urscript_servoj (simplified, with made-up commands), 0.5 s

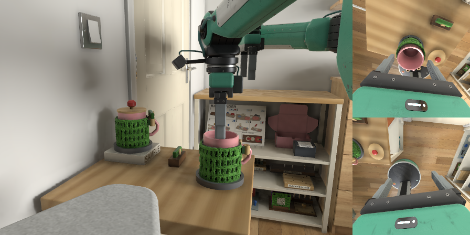R joints 92 51 -77 133 101 -100 83, 403 -190 1023, -1 -1 -100, 0 -100 1, 110. L joints 100 33 -105 111 95 -78 70, 519 107 924, -1 0 -100, -11 -99 0, 92. Torso joints 592. Camera 588 691 1070, 5 -98 -21, -100 -5 -1
right: servoj([1.6004, 0.8841, -1.3364, 2.3214, 1.7642, -1.7523, 1.4565])
right: rq_move(0)
left: servoj([1.7497, 0.5812, -1.8353, 1.9384, 1.6557, -1.3668, 1.2176])
left: rq_move(43)
set_torso([0.592])

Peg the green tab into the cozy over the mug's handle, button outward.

right: servoj([1.6024, 0.8834, -1.3352, 2.3206, 1.7670, -1.7537, 1.4570])
left: servoj([1.7260, 0.4052, -1.8151, 1.6878, 1.6979, -1.3788, 1.0753])
left: rq_move(84)
set_torso([0.591])
